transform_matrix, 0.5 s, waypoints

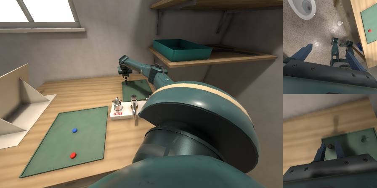R 572 -675 913, 36 -42 -83, -75 -66 0, 30. L 307 281 1163, 0 0 -100, 0 -100 0, 110. Base. Head -61 38. Camera 72 -75 1305, 39 -69 -61, -87 -49 0
right matrix: 0.547 -0.754 0.364 0.572 -0.625 -0.657 -0.422 -0.675 0.557 0.004 -0.830 0.913; gripper: 0.030
left matrix: 1.000 0.000 0.000 0.307 0.000 -1.000 0.000 0.281 0.000 0.000 -1.000 1.163; gripper: 0.110
base: 0.000 0.000 0.000
head: -1.056 0.661

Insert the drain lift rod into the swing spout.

right matrix: 0.547 -0.753 0.365 0.572 -0.624 -0.658 -0.422 -0.674 0.558 0.004 -0.830 0.905; gripper: 0.000
